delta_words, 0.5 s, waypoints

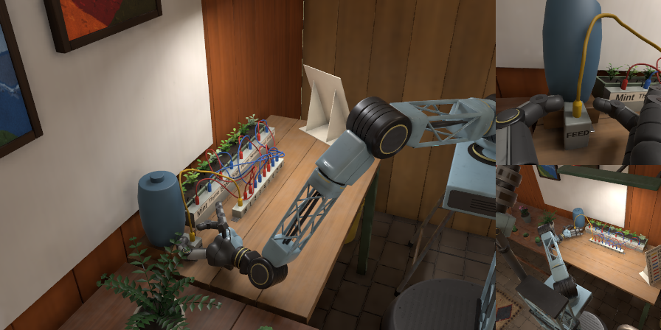R -198 863 1070, -80 0 61, 61 -2 80, 48, tips 0 -36 158, 30 122 159, 0 35 160, -30 123 159. Base. Camera 1750, -2 51 86, 100 3 0

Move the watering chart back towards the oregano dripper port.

R right 140 up 102 near 87 tipnear 14 cw 1 tipright 18 open 1t500500500i500503497m500499500r500502498 B500500500
